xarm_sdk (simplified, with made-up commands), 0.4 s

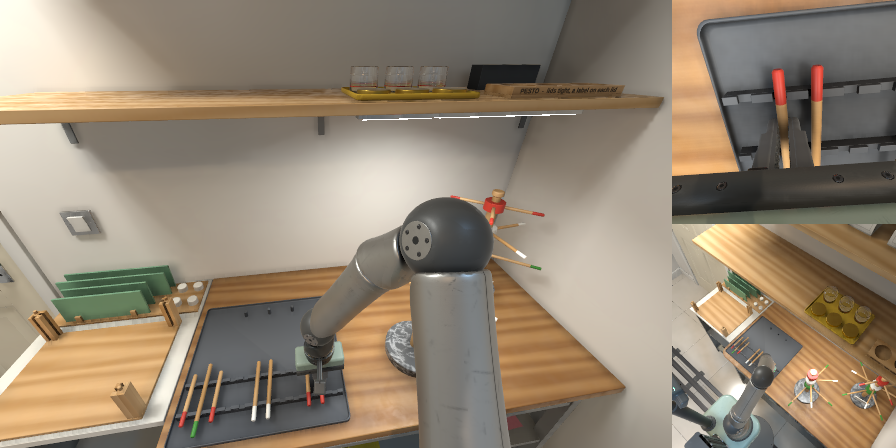R 430 115 25, 8 0 -100, 0 100 0, 9. Base. Head -9 30. Camera 22 137 724, 85 -13 -51, -15 -99 0
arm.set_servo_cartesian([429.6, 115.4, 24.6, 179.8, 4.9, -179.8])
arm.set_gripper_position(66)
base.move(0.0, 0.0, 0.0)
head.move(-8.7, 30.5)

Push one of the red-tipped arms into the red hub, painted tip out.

arm.set_servo_cartesian([433.2, 82.3, 86.4, 179.8, 5.0, -177.0])
arm.set_gripper_position(0)
